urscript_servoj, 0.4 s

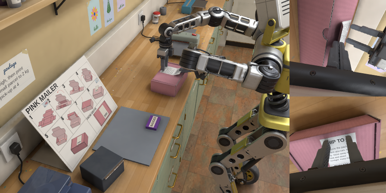R joints 103 1 -108 54 -69 83 -128, 540 1 90, 0 0 -100, -4 -100 0, 34. L joints 99 9 -116 125 -154 98 33, 439 -1 89, 90 -3 -43, 43 -1 90, 0. Torso joints 371. Base. Camera 132 1244 862, 31 -74 -60, -92 -39 0
servoj([1.7965, 0.0164, -1.8900, 0.9509, -1.2025, 1.4520, -2.2280]) # right
rq_move(176) # right
servoj([1.7303, 0.1518, -2.0219, 2.1742, -2.6796, 1.7107, 0.5747]) # left
rq_move(255) # left
set_torso([0.371])
set_base([0.000, 0.000, 0.0000])

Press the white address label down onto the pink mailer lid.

servoj([1.7722, 0.0134, -1.8984, 0.9476, -1.2144, 1.4316, -2.2283]) # right
servoj([1.7300, 0.1478, -2.0275, 2.1714, -2.6859, 1.7145, 0.5755]) # left
rq_move(227) # left
